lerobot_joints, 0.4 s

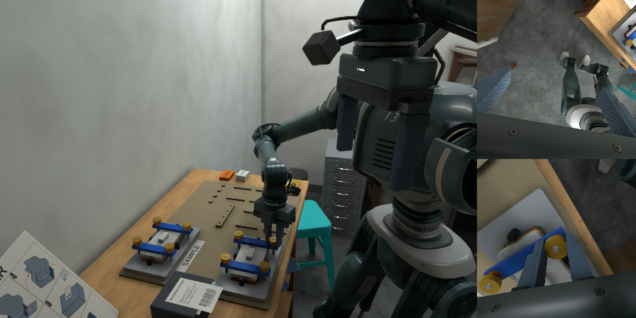R joints 57 37 -83 121 -119 92 41, 328 -103 75, 1 1 -100, -67 75 0, 25. L joints 151 60 -110 104 -52 115 -133, 331 302 495, 0 0 -100, 0 -100 0, 110. Torso joints 464. Base. Camera 549 628 649, -16 -91 -39, -98 18 -3
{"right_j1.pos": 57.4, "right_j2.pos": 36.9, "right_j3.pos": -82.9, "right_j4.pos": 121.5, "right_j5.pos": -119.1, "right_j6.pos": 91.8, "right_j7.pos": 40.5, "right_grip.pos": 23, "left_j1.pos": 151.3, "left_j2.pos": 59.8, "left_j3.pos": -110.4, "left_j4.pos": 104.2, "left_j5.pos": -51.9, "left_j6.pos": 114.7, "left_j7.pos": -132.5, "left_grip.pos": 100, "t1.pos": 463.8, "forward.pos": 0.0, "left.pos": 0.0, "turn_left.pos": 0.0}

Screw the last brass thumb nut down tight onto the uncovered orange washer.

{"right_j1.pos": 57.3, "right_j2.pos": 36.8, "right_j3.pos": -83.0, "right_j4.pos": 121.4, "right_j5.pos": -119.3, "right_j6.pos": 91.9, "right_j7.pos": 48.5, "right_grip.pos": 18, "left_j1.pos": 151.3, "left_j2.pos": 59.8, "left_j3.pos": -110.5, "left_j4.pos": 104.3, "left_j5.pos": -51.9, "left_j6.pos": 114.6, "left_j7.pos": -132.5, "left_grip.pos": 100, "t1.pos": 464.3, "forward.pos": -0.1, "left.pos": 0.0, "turn_left.pos": 0.0}
